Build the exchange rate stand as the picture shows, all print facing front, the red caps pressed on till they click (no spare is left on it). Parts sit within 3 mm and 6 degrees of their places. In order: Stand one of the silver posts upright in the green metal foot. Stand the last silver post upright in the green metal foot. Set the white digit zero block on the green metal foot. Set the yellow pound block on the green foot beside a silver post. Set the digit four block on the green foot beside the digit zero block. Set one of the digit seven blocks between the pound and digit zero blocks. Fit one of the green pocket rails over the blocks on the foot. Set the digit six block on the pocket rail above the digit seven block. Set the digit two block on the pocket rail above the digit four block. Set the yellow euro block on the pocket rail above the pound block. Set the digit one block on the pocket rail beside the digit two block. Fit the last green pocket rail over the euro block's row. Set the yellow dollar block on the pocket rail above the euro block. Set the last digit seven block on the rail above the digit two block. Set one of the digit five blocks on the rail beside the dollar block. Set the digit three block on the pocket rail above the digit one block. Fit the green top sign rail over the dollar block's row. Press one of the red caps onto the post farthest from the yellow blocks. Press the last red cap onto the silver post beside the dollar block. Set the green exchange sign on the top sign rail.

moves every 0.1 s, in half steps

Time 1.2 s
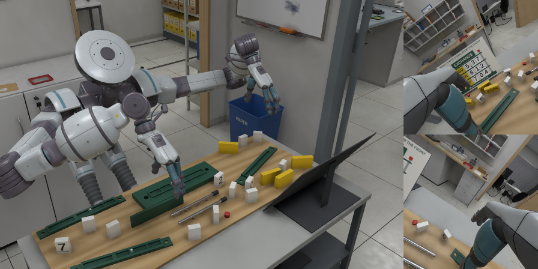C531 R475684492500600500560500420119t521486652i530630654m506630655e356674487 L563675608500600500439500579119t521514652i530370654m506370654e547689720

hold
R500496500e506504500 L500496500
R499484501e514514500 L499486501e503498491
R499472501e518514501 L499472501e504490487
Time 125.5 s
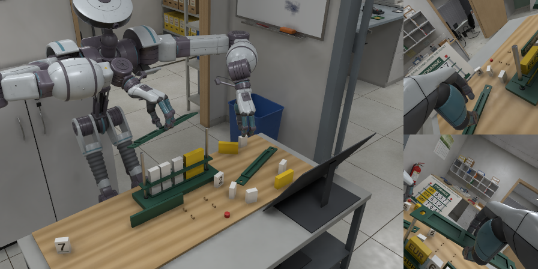C531 R469668554529592475570461440035t521529653i530585654m506585654e334621525 L547701600500600500471500596031t521468653i530417655m506416655e552650739

R556530545493542492500e682486494
R537540530494526495500e626502499
R515538514497512498500e564512501
R502528504e527514500
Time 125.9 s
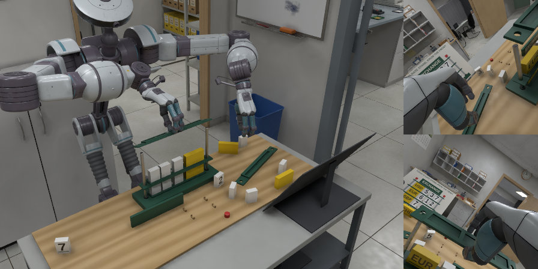C531 R478676560527590466555457428035t521529653i529585654m506585654e360621524 L547701600500600500471500596031t521468653i530417655m506416655e552649740

hold
R500500500497500500500
hold
hold
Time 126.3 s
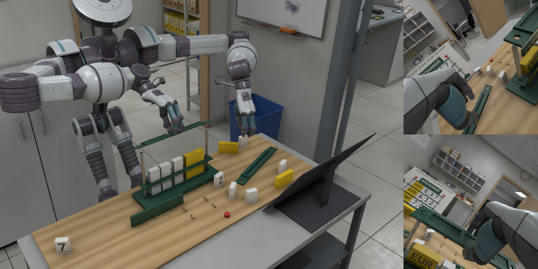C531 R477676560527590465555456429035t521529653i529585654m506585654e362621524 L547701600500600500471500596031t521468653i530417655m506416655e552649740

hold
hold
hold
hold
R499498502
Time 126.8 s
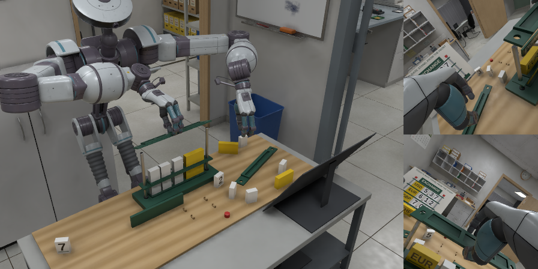C531 R477676560526590465555456429035t521529653i529585654m506585654e362621524 L547701600500600500471500596031t521468653i530417655m506416655e552649740

hold
hold
hold
R502514501
R503528500
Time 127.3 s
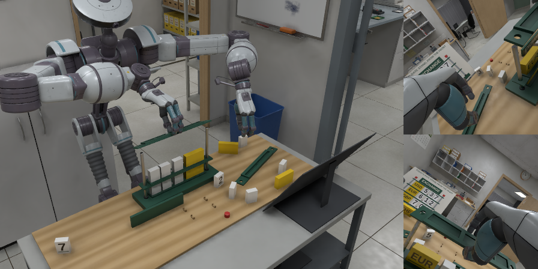C531 R477676560527590465555456429035t521529653i529585654m506585654e362622524 L547701600500600500471500596031t521468653i530417655m506416655e552649740

R503526500
R502514497
R504504495
R505502494
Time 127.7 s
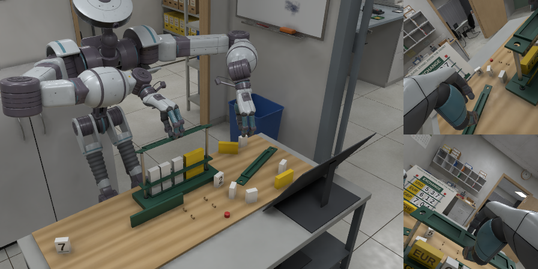C531 R478681560526590465555456429035t521529653i529585654m506585654e363625523 L547701600500600500471500596031t521468653i530417655m506416655e552649740

R506500492
R506502492502500501500e496494499
R507502490513500510500e490486500
R507500490524500518500
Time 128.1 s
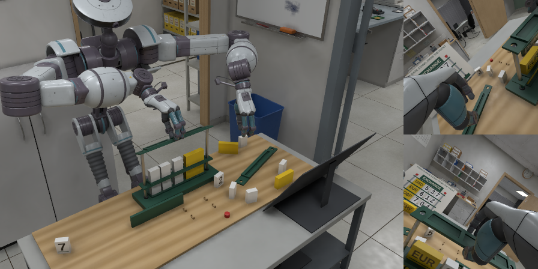C531 R479681558524592468556460428035t521529653i529585654m506585654e362624523 L547701600500600500471500596031t521468653i530417655m506416655e552649740

R507500490532500524500
R506498492534500525500
R506504492534500525500
R505508494530500523500e500494500
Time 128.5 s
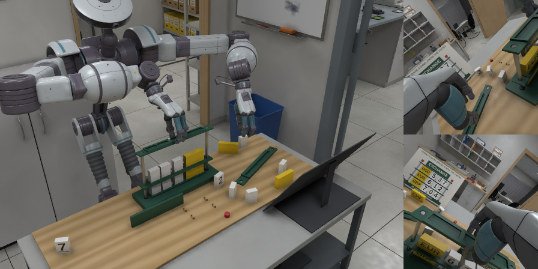C531 R480682557508599490560487421035t521529653i529585654m506585654e361623523 L547701600500600500471500596031t521468653i530417655m506416655e552649740

R504506495519500514500
R501500498
hold
hold
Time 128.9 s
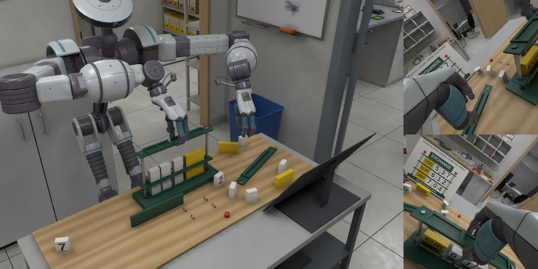C531 R480683557501600498561498421035t521529653i529585654m506585654e361622523 L547701600500600500471500596031t521468653i530417655m506416655e552649740

hold
R500524500 L488512516500510500500t500501500i500499500m500499500
R500552500 L475526536500522500500
R499574502502500501500t499511498i500493498 L460546560502536501500
